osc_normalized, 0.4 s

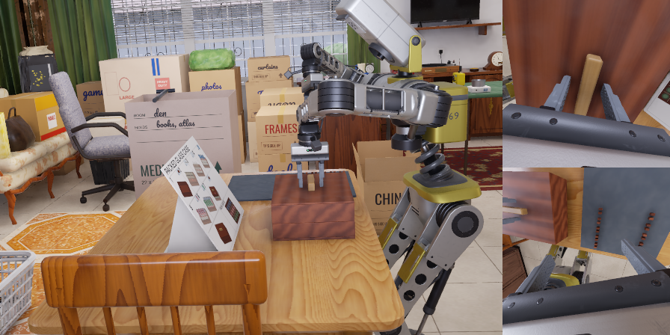R 266 -288 1053, 5 29 -96, 13 -95 -28, 110. L 345 36 884, 0 0 -100, 98 -18 0, 51. Base. Camera 642 1634 1354, -7 -97 -25, -99 9 -6

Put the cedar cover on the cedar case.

[0.000, 0.000, 0.000, 0.000, 0.000, 0.000, -1.00, 0.001, 0.000, 0.081, 0.000, 0.000, 0.000, 0.08, 0.000, 0.000, 0.000]
